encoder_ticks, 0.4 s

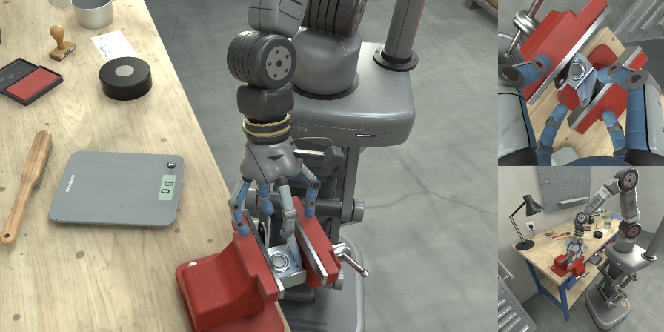R joints 18 15 123 33 29 19, 393 -55 1045, 34 17 -93, 44 -90 0, 83, tips 0 -49 123, 32 0 122, 0 48 124, -32 0 122. Torso joints 311. Camera 847 -53 1631, -68 -7 -73, -12 99 2
2249,2220,3451,2419,2378,2264,83,0,-49,123,32,0,122,0,48,124,-32,0,122,311

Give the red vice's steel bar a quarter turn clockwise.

2074,2157,3460,2164,2368,2651,126,0,-72,123,72,0,123,0,74,122,-72,0,123,311
